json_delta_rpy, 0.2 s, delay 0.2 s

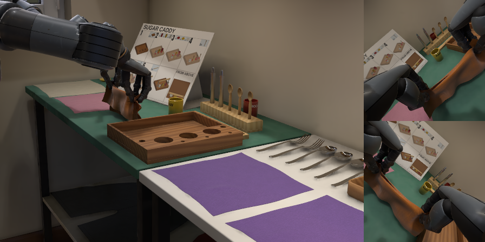R 522 -93 896, 1 1 -100, 99 14 2, 0, tips 15 37 122, 24 49 125, 6 52 126, -13 48 121. L 524 79 898, 1 -1 -100, -99 14 -1, 0, tips 16 -40 122, 24 -54 126, 6 -54 125, -13 -48 121. Base. Camera -118 -1432 1264, 50 82 -29, 86 -51 2

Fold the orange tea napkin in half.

{}
